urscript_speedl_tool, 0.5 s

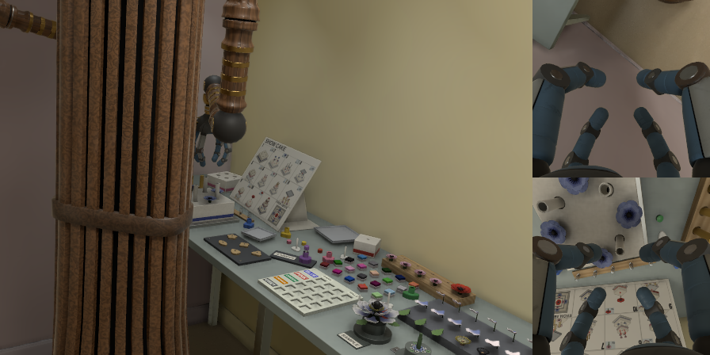R -169 502 2088, 1 100 2, 38 -2 92, 71, tips 0 -46 179, 45 0 178, 0 45 179, -45 0 178. L -658 387 2127, 0 100 0, 49 0 -87, 60, tips 0 40 179, 40 0 179, 0 -40 179, -39 0 179. Base. Camera 709, 3 25 97, 99 -10 0

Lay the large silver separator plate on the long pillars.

speedl(in_tool([-0.017, 0.079, -0.147, -0.11, 0.04, -0.05]), a=5) # right
rq_move(78) # right
set_thumb([0.000, -0.055, 0.000]) # right
set_index([0.056, 0.000, 0.000]) # right
set_middle([0.000, 0.056, 0.000]) # right
set_ring([-0.056, 0.000, 0.000]) # right
speedl(in_tool([0.000, 0.000, 0.000, 0.00, 0.00, 0.00]), a=5) # left
rq_move(176) # left
set_thumb([0.000, 0.000, 0.000]) # left
set_index([0.000, 0.000, 0.000]) # left
set_middle([0.000, 0.000, 0.000]) # left
set_ring([0.000, 0.000, 0.000]) # left
set_base([0.000, 0.000, 0.000])
